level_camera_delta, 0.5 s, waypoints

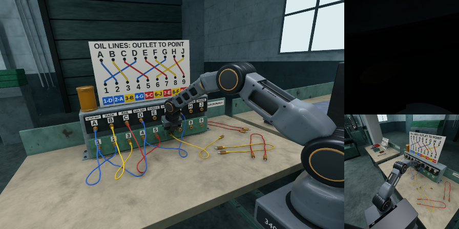R -33 377 875, -17 91 39, 92 0 39, 31. Base. Camera 452, -2 30 95, 100 5 0

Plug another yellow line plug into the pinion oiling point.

R589378435501540499500 B500500500
